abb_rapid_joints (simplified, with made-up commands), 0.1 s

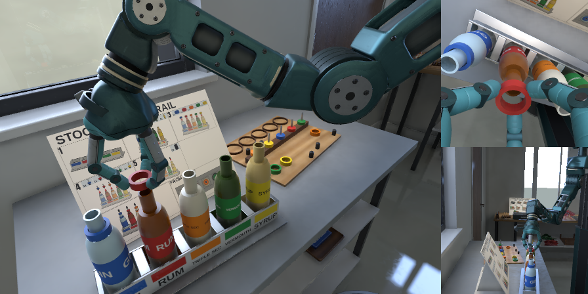R joints -24 42 78 19 -85 154, 573 262 256, 0 0 -100, -58 -82 0, 32, tips 0 -26 151, 20 12 151, -21 12 151. Torso joints 783. Base. Camera 294 481 503, 42 -74 -52, -89 -46 -6
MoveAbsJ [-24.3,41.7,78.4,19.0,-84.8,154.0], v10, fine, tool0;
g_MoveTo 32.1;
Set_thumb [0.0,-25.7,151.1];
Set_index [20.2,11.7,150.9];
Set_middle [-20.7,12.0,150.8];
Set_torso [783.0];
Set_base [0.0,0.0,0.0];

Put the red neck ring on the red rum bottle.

MoveAbsJ [-24.5,41.0,77.1,18.9,-82.3,153.7], v100, fine, tool0;
g_MoveTo 17.3;
Set_thumb [0.0,-12.5,145.7];
Set_index [3.0,1.7,142.5];
Set_middle [-3.4,2.0,142.5];
Set_base [-0.1,0.0,0.0];
